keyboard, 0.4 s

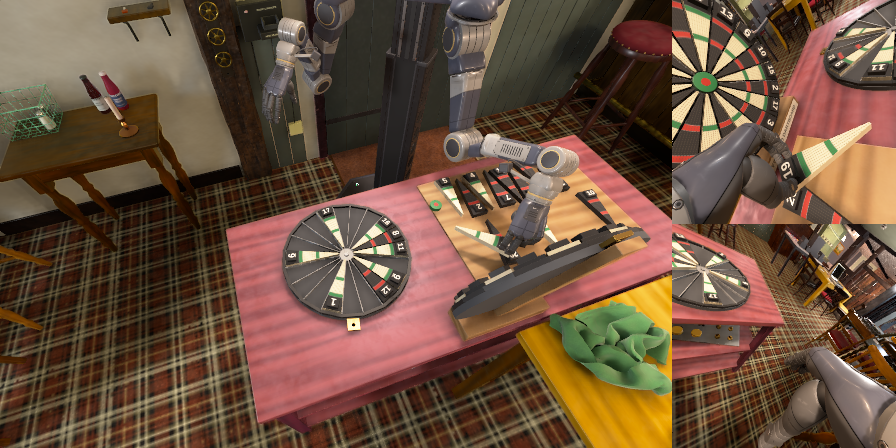R -192 703 974, 0 100 0, -50 0 -87, 96, tips 15 -12 123, 21 106 124, 4 106 125, -13 107 122, -28 104 102. L 445 784 485, 0 100 0, 47 0 89, 26, tips 14 -25 124, 23 -66 126, 6 -66 125, -10 -43 56, -22 -41 51. Base. Camera 887, -2 82 58, 100 3 0

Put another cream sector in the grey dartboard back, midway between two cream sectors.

L> a49 w5 q15 x15
